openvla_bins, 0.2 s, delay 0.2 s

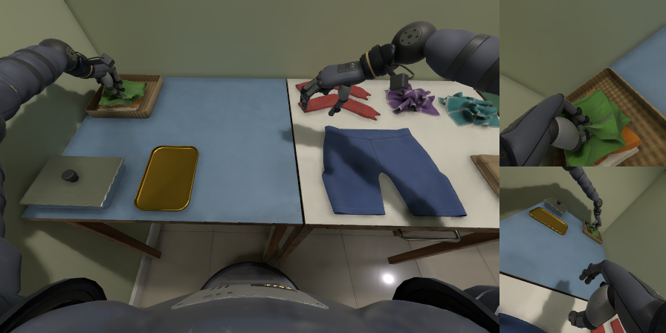R 191 -161 561, -13 51 85, -96 -29 3, 60, tips 15 9 124, 24 84 125, 6 84 125, -10 40 66, -22 39 59. L -469 -264 731, 0 53 85, 3 85 -53, 0, tips 16 -36 125, 25 -48 125, 7 -47 126, -10 -43 56, -22 -42 51. Base. Head 0 57. Camera 507, 0 -54 -84

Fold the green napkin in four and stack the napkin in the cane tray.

128 128 128 128 128 128 161 128 128 128 128 128 128 128 128 128 128 128 128 128 128 128 128 129 129 127 128 128 1 128 128 128 128 128 128 128 128 128 128 128 128 128 128 128 128 128 128 128 128
